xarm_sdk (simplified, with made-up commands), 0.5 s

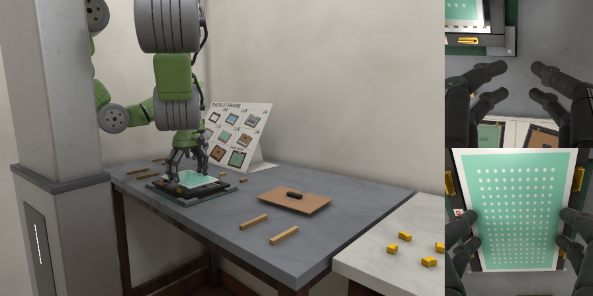R 267 -7 902, -1 0 -100, -99 14 1, 94, tips 18 -55 147, 18 54 147, -18 54 147, -18 -57 146. L 403 104 929, 0 0 -100, 14 99 0, 26, tips 18 21 147, 18 -21 147, -18 -20 146, -18 21 146. Base. Camera -343 -696 1167, 74 65 -19, 66 -75 -2
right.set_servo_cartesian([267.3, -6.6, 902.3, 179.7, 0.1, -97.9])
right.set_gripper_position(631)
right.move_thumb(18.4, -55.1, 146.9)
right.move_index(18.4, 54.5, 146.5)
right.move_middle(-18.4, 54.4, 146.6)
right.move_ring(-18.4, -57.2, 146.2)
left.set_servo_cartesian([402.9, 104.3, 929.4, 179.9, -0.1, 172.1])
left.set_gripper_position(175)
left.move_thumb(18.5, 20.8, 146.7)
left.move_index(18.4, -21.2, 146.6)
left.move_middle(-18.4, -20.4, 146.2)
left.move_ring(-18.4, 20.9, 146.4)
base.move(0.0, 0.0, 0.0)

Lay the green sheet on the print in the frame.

right.set_servo_cartesian([266.0, -5.2, 894.1, 179.7, 0.1, -97.9])
right.set_gripper_position(533)
right.move_thumb(18.4, -21.9, 143.5)
right.move_index(18.4, 4.5, 137.2)
right.move_middle(-18.4, 4.4, 137.1)
right.move_ring(-18.4, -5.5, 138.0)
left.set_servo_cartesian([403.0, 104.2, 929.4, 179.8, -0.1, 172.1])
left.set_gripper_position(174)
left.move_thumb(18.4, 21.0, 146.7)
left.move_index(18.4, -20.8, 146.7)
left.move_middle(-18.4, -20.6, 146.1)
left.move_ring(-18.4, 20.5, 146.5)
base.move(-0.1, 0.1, 0.0)
